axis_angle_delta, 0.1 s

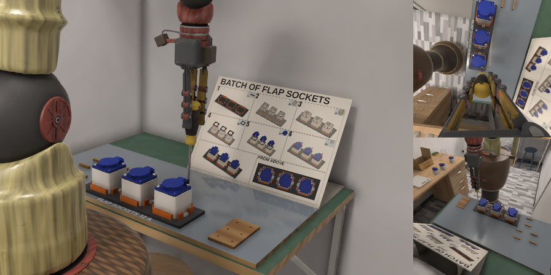R 557 119 252, 0 0 -100, 98 20 0, 31. Camera -309 -507 559, 79 53 -31, 57 -82 5

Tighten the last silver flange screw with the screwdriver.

position: -0.1 0.0 -0.3; rotation: 0.00 0.00 -1.00 29.2; gripper: 2.2
